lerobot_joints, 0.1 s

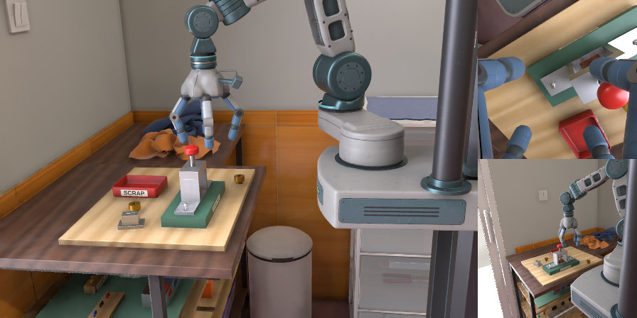R joints 69 -89 7 114 0 59 6, 433 -43 176, 0 0 -100, 97 23 0, 94, tips 0 -57 157, 56 0 157, 0 56 157, -56 0 158. Torso joints 565. Base. Camera 194 1112 502, 14 -94 -31, -99 -13 -4
{"j1.pos": 69.3, "j2.pos": -89.1, "j3.pos": 7.0, "j4.pos": 113.7, "j5.pos": 0.3, "j6.pos": 59.1, "j7.pos": 6.0, "grip.pos": 59, "thumb_x.pos": 0.0, "thumb_y.pos": -56.9, "thumb_z.pos": 157.3, "index_x.pos": 56.5, "index_y.pos": 0.0, "index_z.pos": 157.5, "middle_x.pos": 0.0, "middle_y.pos": 56.3, "middle_z.pos": 157.4, "ring_x.pos": -56.4, "ring_y.pos": 0.0, "ring_z.pos": 157.7, "t1.pos": 564.8, "forward.pos": 0.0, "left.pos": 0.0, "turn_left.pos": 0.0}

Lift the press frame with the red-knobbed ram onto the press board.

{"j1.pos": 65.0, "j2.pos": -88.7, "j3.pos": 9.8, "j4.pos": 106.0, "j5.pos": -0.6, "j6.pos": 64.1, "j7.pos": 21.2, "grip.pos": 59, "thumb_x.pos": 0.0, "thumb_y.pos": -57.1, "thumb_z.pos": 157.3, "index_x.pos": 56.9, "index_y.pos": 0.0, "index_z.pos": 157.5, "middle_x.pos": 0.0, "middle_y.pos": 56.7, "middle_z.pos": 157.5, "ring_x.pos": -56.5, "ring_y.pos": 0.0, "ring_z.pos": 157.4, "t1.pos": 561.7, "forward.pos": 0.0, "left.pos": 0.0, "turn_left.pos": 0.0}
